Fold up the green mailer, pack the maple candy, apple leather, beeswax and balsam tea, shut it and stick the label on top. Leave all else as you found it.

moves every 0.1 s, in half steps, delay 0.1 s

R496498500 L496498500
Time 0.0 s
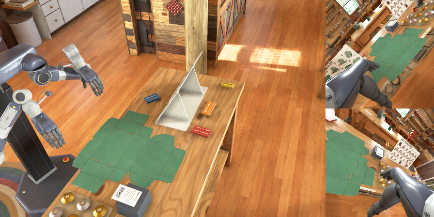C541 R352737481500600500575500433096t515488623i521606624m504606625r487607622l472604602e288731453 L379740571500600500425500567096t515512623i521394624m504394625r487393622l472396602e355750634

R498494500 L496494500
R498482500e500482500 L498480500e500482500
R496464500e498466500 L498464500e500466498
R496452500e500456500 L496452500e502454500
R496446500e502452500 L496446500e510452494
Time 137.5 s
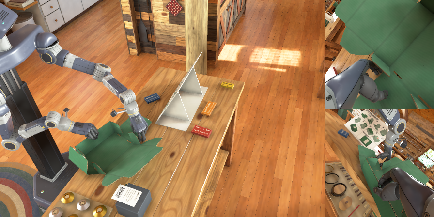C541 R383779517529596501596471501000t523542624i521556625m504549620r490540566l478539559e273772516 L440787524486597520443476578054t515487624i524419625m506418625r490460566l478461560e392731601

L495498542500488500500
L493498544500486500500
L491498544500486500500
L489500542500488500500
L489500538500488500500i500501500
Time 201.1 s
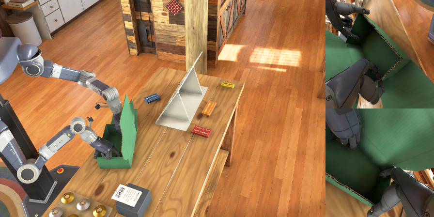C541 R405778478489598484599509493096t515487622i523606624m508606624r491540566l478539560e324757450 L425785532531590530499469595024t519463607i519448606m508399625r488393621l472400604e366741602

R496516494t500502500m495500501
R496516494
R496516494t500502500r499500500
R496518494t500503501m494499501
Rt501504501
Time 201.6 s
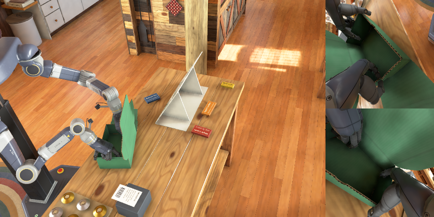C541 R405780478491598484599508493096t515488622i523606624m508607625r490541566l478539560e323758450 L425785532531590530499469595024t519463607i519448606m508399625r488393621l472400604e366741602

Rm493499501
hold
Rm492499502
Rr499499499
Rm492498501
Rm491498501
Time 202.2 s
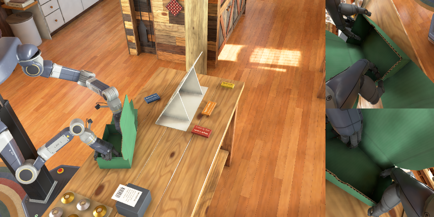C541 R405780478492598484599507493096t516490623i523606624m508607626r490541566l478539560e322759450 L425785532531590530499469595024t519463607i519448606m508399625r488393621l472400604e366741602

Rm491498500
R496518496498504506500
Rm490498500
hold
hold
Rm489498500
Rt499502500
hold
Rm488498500
hold
Rt499501501
Rm487498500
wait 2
Rm486497500
hold
Rm486497499
hold
Rm485497499
R496522496496506506500
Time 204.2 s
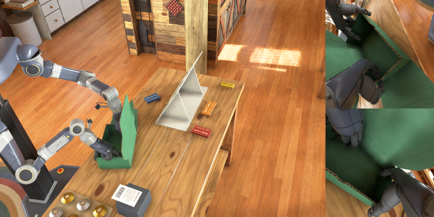C541 R405780478491598484600508494096t515490623i523606624m508607625r490540566l478539560e322759450 L425785532531590530499469595024t519463607i519448606m508399625r488393621l472400604e366741602

R494526496492506506500
R494530496492506506500t499503500
R492534498492506506500m484496500r499499499
R492536498
R490540498494506508500t500502501m483496500
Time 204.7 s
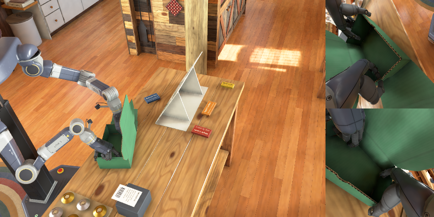C541 R405780478493598480600506494096t515491623i523606624m508606625r491541566l478539560e322759451 L425785532531590530499469595024t519463607i519448606m508399625r488393621l472400604e366741602

R490542498
R488544498m482497500
R488546498496508512500m481497500
Rt501503501m481496500
Rm480496500r498498498
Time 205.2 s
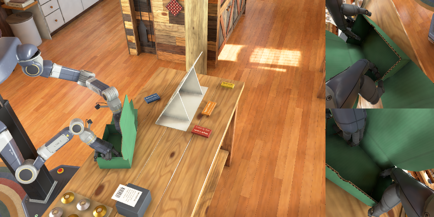C541 R405780478494597478600505494096t514490623i523606624m509606625r491541566l478539560e322759451 L425785532531590530499469595024t519463608i519448606m508399625r488393621l472400604e366741601

hold
hold
Rm480496500r498497498
Rt501503500
hold
Rt501502500r497497497
hold
Rt501501501m480497500
Rm480497500
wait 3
Rm480498500r498498496
hold
Rt500503501
Rr498498496
hold
hold
Rr498498496
Rt499504501
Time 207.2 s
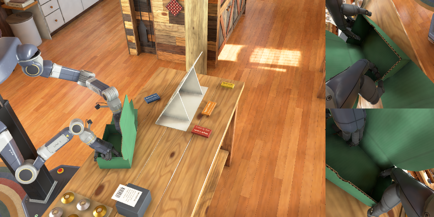C541 R405780478494597478600505494096t516489623i523606624m510606625r490540566l478539560e322759451 L425785532531590530499469595024t519463608i519448606m508399625r488393621l472400604e366741602

hold
Rm480499500
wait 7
Rm480499499
Rr499497495
hold
Rt500502500
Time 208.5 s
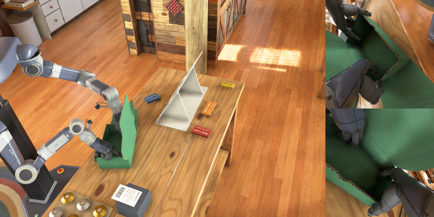C541 R405780478494597478600505494096t515490623i523606624m510606625r490540566l478539560e322759451 L425785532531590530499469595024t519463608i519448606m508399625r488393621l472400604e366741602

Rm480500499
R488544500
hold
Rr498497496
Rt500502501m479500500
Rm479501500
Rt501503501
Rt501503501
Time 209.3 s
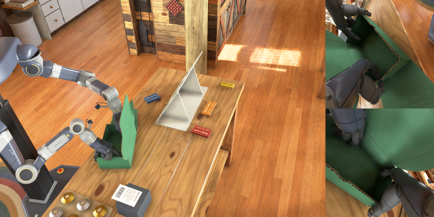C541 R405780478494597478600505494096t515489623i523606624m510605625r490540566l478539560e322759451 L425785532531590530499469595024t519463608i519448606m508399625r488393621l472400604e366741602

hold
hold
hold
Rm479502499r498498496
hold
Rr497498496
hold
Rm479502499
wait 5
Rt499502500
Rr498497495
Rt499502500m479503499
hold
hold
hold
Rt500502501
hold
hold
Rt500503500
Rr499498495
Rm479504498
hold
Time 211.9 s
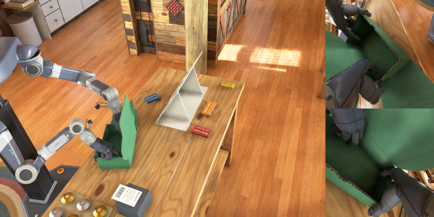C541 R405780478494597479600505494096t515492623i523606624m510605625r490541566l478539560e322759451 L425785532531590530499469595024t519463608i519448606m508399625r488393621l472400604e366741602

Rm479504498r498497496
Rm479505499
hold
hold
Rt501500501
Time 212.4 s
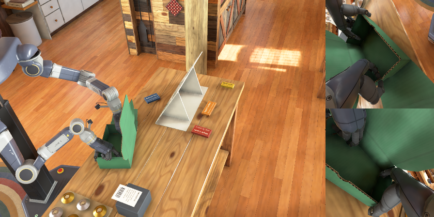C541 R405780478494597478600505494096t515490623i523606624m510605625r490540566l478539560e322759451 L425785532531590530499469595024t519463608i519448606m508399625r488393621l472400604e366741602

hold
hold
hold
Rm478505498
Rm478506498
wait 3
Rt500503500
hold
hold
Rt499502501
Rr497497496
Rm478507498
hold
Rt500503500
hold
hold
Rt500502501
Rm478507497r498498495
hold
hold
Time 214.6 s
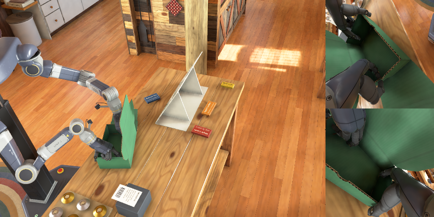C541 R405780478494597478600505494096t515490623i523606624m510606625r490540566l478539560e322759451 L425785532531590530499469595024t519463608i519448606m508399625r488393621l472400604e366741602

Rt500502500
hold
hold
Rt500502501m478508498
Rt500502501
hold
Rr499497496
Rt500502500
hold
Rm478508497
hold
hold
hold
Rr498497495
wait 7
Rm478509497
hold
hold
R488534502496508512500
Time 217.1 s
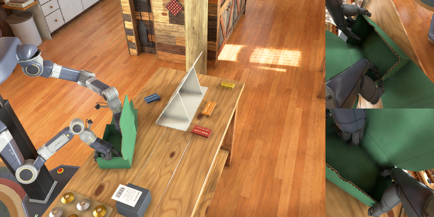C541 R405780478494597478600505494096t515491623i523606624m510606625r490540566l478539560e322759451 L425785532531590530499469595024t519463608i519448606m508399625r488393621l472400604e366741602

R488524506494510512500t501501500
R490516508490512510500e518490504
R492510512488512508500t500499501e524488504
R494510510488512506500t499496500m478505497r497498496
R496512508490510504500m478503497
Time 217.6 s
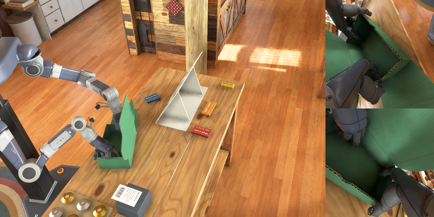C541 R404780479489596473599509489096t516490623i523606624m508612625r490538564l478539559e326757451 L425785532531590530499469595024t519463607i519448606m508400625r488393621l472400604e366741602

R496520502492508504500m479501498r498499497
R498524486t500499500m486496500r500501500
R496526482m489495501r501502502
R496526482m492493502r501502503
R498524482m494491502r501501502
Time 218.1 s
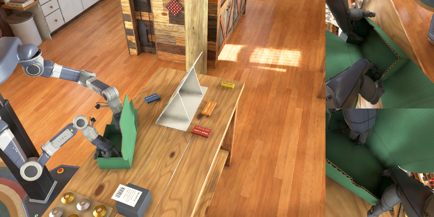C541 R404783482489595470599508490096t515486622i523606624m497615623r489539564l478539560e326757452 L425785533531590530499469595024t519463608i519448606m509399625r488393621l472400604e366741602

R498522482m495490503
Rt501504501m496489503r501501501
Rt501505502m497488503
Rt501505502m498487503l501501500
Rt501505502m499487503r500501501
Rt501508503m499489502
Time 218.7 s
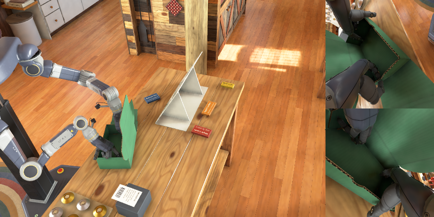C541 R404784481489595470599508489096t514483621i523606624m499608625r490540566l479539559e326757453 L425785533531590530499469595024t519463608i519448606m509399625r488393621l472400604e366741602

R498520484t501510503m500492501l501500500
R494520484500508504500t502510503
R490520484500508506500t502510503m501497500
R490522486500508506500m501499500
R490526486502508506500m501501499
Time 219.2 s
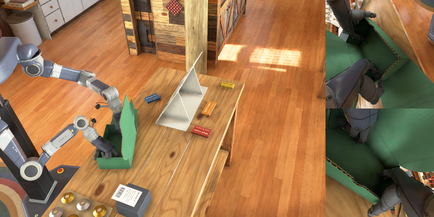C541 R403784481486594469599510488096t515490623i523606624m501600626r490541566l479539560e327757453 L425785533531590530499469595024t519463608i519448606m509400625r488393621l472400604e366741602

R490532486t501504501m502502499r501499500
R490536486t501503500m504504499
R488540486t501502500m504505500
R488542486m503504500
hold
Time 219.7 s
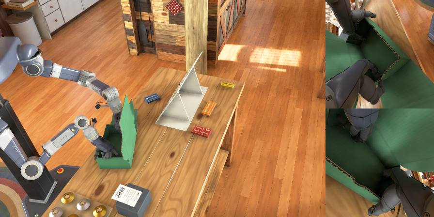C541 R403784481486594468599510487096t515492623i523606624m505605626r490540567l479539559e327757453 L425785533531590530499469595024t519463608i519448606m509399625r488393621l472400604e366741602

Rl502499501
hold
hold
Rt502500500r500501499l502500501
hold
hold
Rr501500500
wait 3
Rt502501500l501500502
Rt503501500
hold
Rt502501501
Rt502501501
hold
Rt503503501
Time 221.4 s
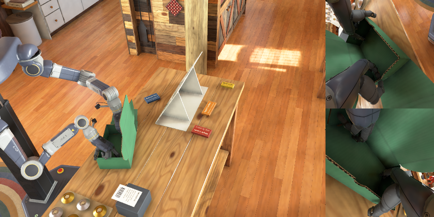C541 R403784481486593467599510487096t516491623i523606624m506606626r490540566l479539560e327757453 L425785533531590530499469595024t519463608i519448606m509399625r488393621l472400604e366741602

Rr500500499
hold
Rt502501500l502501502
hold
hold
Rt501501501
hold
hold
Rt502504501l502500501
Rt502504501r501499500
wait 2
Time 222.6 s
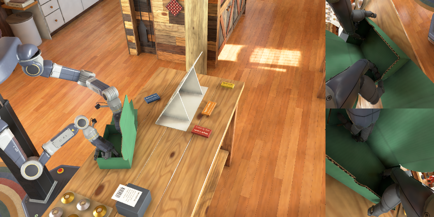C541 R403784481486593467599510488096t516491623i523606624m506606626r490540566l480539559e327757453 L425785533531590530499469595024t519463608i519448606m509399625r488393621l472400604e366741602

hold
Rt501500500
Rr501500499
hold
hold
hold
Rl502501502
hold
Rr500500499
Rt502501500l502500502
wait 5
Rr500499499
hold
hold
hold
Rt502500500
hold
hold
Rt503500500l502500503
Rr501500500
hold
hold
R490540486
hold
Rr500500499
hold
R488538486506510506500
R488538484502510510500
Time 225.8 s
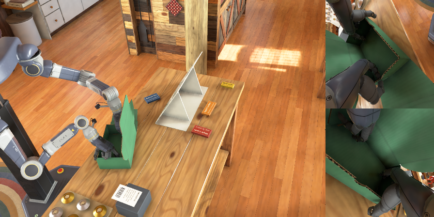C541 R403784481485593467599511487096t516492622i523606624m506606626r490540566l480540560e327757453 L425785533531590530499469595024t519463608i519448606m509399625r488393621l472400604e366741602

R486536484498510514500
R486538484496512514500
R486538482494512514500
R484540482494512512500l502500501
R486542482496512508500
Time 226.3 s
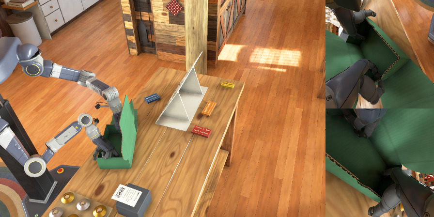C541 R402785480478588459597517484096t515492622i523606624m508607625r490540567l480540561e331755455 L425785533531590530499469595024t518463608i519448606m509399625r488393621l472400604e366741602

R486544482m498499500l502500500
R488546482
Rm497498500
Rm496498500l502500500
Rl502500499
Rm496498501
Rr501500499l502499499
Rm495497501
hold
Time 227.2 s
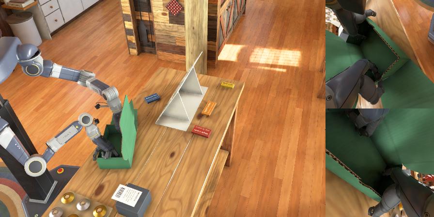C541 R402785480478588458597517484096t515492622i523606624m508607625r490540566l478540560e331755455 L425785533531590530499469595025t518463608i519448606m509399625r488393621l472400604e366741601

Rm495497501
Rm495497501l503499499
R488544482502514506500m494497501
hold
Rt502498501i499507497m501500500l505500499
Rt497483495i499511495m501500500l509503499
Rt497481492
R488544482t499485492m499500500
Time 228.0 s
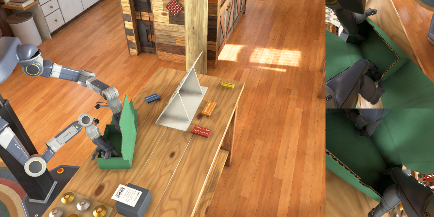C541 R401785480477588458597517484096t510478618i522615620m508607625r490541566l481541559e331755455 L425785533531590530499469595025t518463608i519448606m509399625r488393621l472400604e366741601

Rt502491495i500502499r500499500
Rt505501501
Rt506502502
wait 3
R486536482502514506500
R480532482
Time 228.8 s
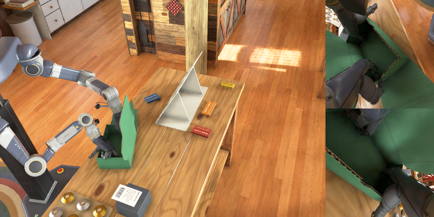C541 R401785481477588458597517483096t510469613i522617619m508608625r490541566l481541560e331755455 L425785533531590530499469595024t518463608i519448606m509399625r488393621l472400604e366741601

R478528482500516506500
R474526481t504499500l504500499
R476528484502516504500t504500500
R478530484502516502500t503500501
R480536484t503501501
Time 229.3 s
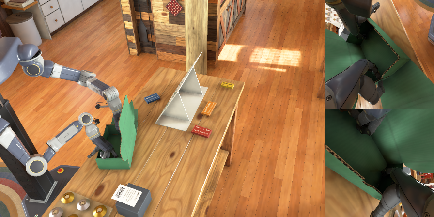C541 R399785480475586457596517479096t513470614i523617619m510610624r490541567l481540560e331755456 L425785532531590529499469595025t518463608i519448606m509398625r488393621l472400604e366741602

R482540484t503501501
R482542484
R482544484
R482546484
hold
R482546484504512506500
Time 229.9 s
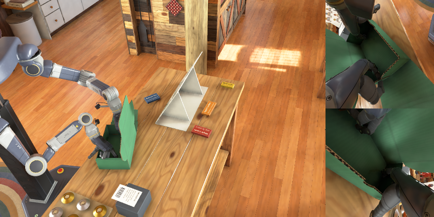C541 R399785480476587456596516479096t514471615i523617619m510609624r490541566l481540560e331755456 L425785532531590529499469595025t518463608i519448606m509398625r488393621l472400604e366741601

hold
Rt503499499
R480544484t504498499
R476538488504516506500t504500500
R470530491504520506500t505502502
R468528493504520504500
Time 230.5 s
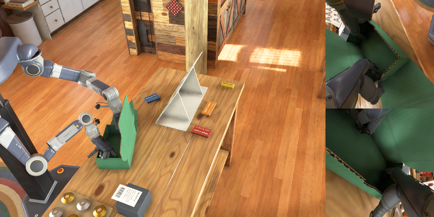C541 R398785481473586457595517475096t516470614i523617619m511612624r490541567l481540560e332755457 L425785532531590529499469595025t518463608i519448606m509398625r488393621l472400604e366741602

R468528495504520502500
R474532495504518504500
R480538494504514504500
R484542492504512504500t501498499
R484546494t502497498
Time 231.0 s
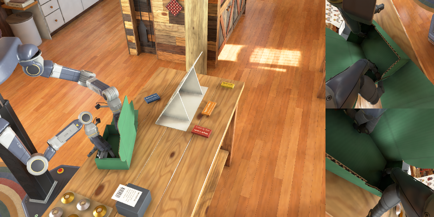C541 R397785481472587459594516469096t518473617i524617619m511611624r490541567l481540560e332755458 L425785532531590529499469595025t518463608i519448606m510398625r488393621l472400604e366741601

R486550494t503498498e486508498
R486550496t503499499
Rt504502501 L500518508
hold
hold
R486542494504512508500
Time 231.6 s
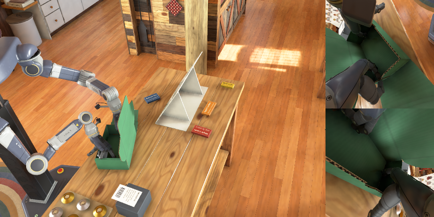C541 R397785481472587459594515468096t520469614i524617619m511610624r490541567l481540560e332755458 L425785532531590530499469595025t518463608i519448606m510398625r488393621l472400604e366741601

R486532494504516508500
R488524492502518508500
R490516488500522506500
R492512486500524506500t503499500
R494510484498524506500t503499499
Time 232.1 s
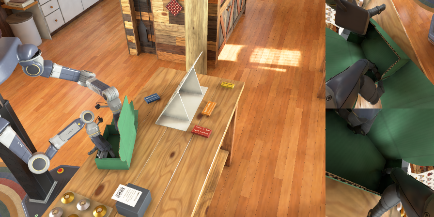C541 R397785482468587463590517461096t521469614i525617619m514612623r491541566l481540560e334754459 L425785532531590529499469595025t518463608i519448606m510398625r488393621l472400604e366741602

Rt504500500
hold
Rt504501501
hold
hold
R490518482
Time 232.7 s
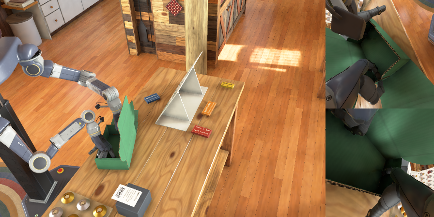C541 R397785482467587464590517459096t522472616i525618619m514613623r491540566l481540560e334754460 L425785532531590529499469595025t518463608i519448606m510398625r488393621l472400604e366741602

R488526484
R488532484
R486538484498516506500t505498498
R486542486
R486548486t506500499
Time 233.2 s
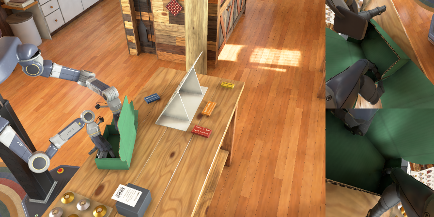C541 R397785482468587463590515459096t522468614i525617619m514612623r491540566l481540560e334754460 L425785532531590530499469595025t518463608i519448606m510398625r488393621l472400604e366741601

R486550486
R486552484
hold
hold
hold
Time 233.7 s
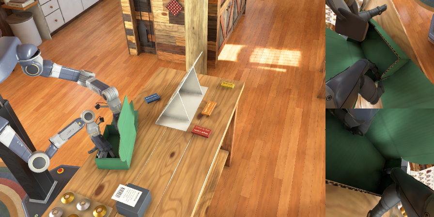C541 R397785482469588463590515459096t523466612i525617619m514612623r491541567l481540560e334754460 L425785532531590530499469595025t518463608i519448606m510399625r488393621l472400604e366741601

R484538488500512510500t502502501i499500500m497498501l501500499
R484524492500510510500t500499500i500501500m500500501l500500499
R484508498502506508500t499500500m500499500l501500500
R488494504508498504500i499499500l501500500
R498488504512488496500t500499499
R508486500512480488500t500501501l501500500
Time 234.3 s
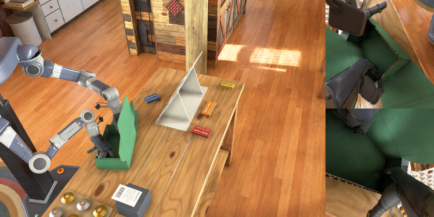C541 R396784483468588465591518462096t522466612i526615620m514612623r491540566l480540560e332755459 L425785532531590530499469595024t518463608i519448606m510400625r488393621l472400604e366741602

R516486498512476486500t498507505i499499501m497499501l500500499
R518486496512474484500t496512507i499497501m496498501e473508473
R518488494512472484500t496512506i499496502m496497501e469510473
R518488494512474484500t497508504m496498501e466512477
R518488496512474484500i499498501m496499501
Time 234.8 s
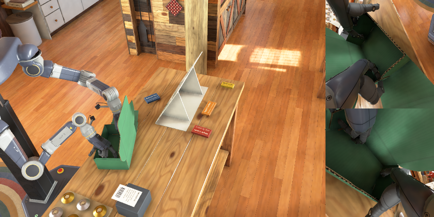C541 R401780482488595471599508488096t518478619i525611622m510608624r491540566l479540559e324758452 L425785532531590530499469595024t518463608i519448606m510400625r488393621l472400604e366741602

R518490494512476484500t499503501
R512494496508484490500
hold
Rt499503501
hold
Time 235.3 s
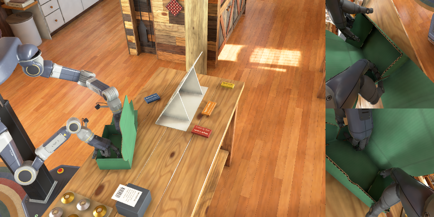C541 R404779481501597477600500503096t518481620i524609623m507607625r491540566l479540559e320760450 L425785532531590530499469595024t518463608i519448606m509400625r488393621l472400604e366741602

Rt499502501
Rm500501500
R498502498500498500500
R488496492500482508500m501501499 L500514508508498506500
R478492486502462516500 L500512508510498508500
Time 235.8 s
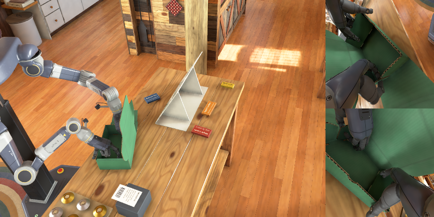C541 R403778481500597477600502509096t517482621i524609623m508609625r491540566l479540559e319760449 L425785532530590531499468595024t518463608i519448606m508400625r488393621l472400604e367740601

R476490480502452520500t500499500 L502512506512500508500
R481490476500448520500 L502510506512500506500
R489490476498444520500 L502510508512498506500
R496492480496448518500m500498501 L500510508510498506500
R502494488496468512500e518474476 L500510508508498506500
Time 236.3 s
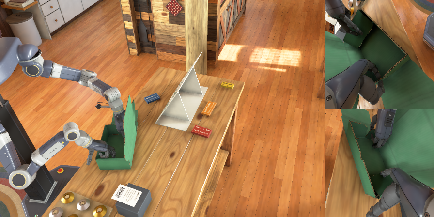C541 R399776474494596474582520554096t517482621i524609623m508609624r491540566l479540559e321754441 L425784532526590536500463593024t518463608i519448606m509401625r488393621l472400604e369738599

Re510486488
L498512510506500502500
Rm499498501 Lm491489499
Lm490486498
Lm490484497
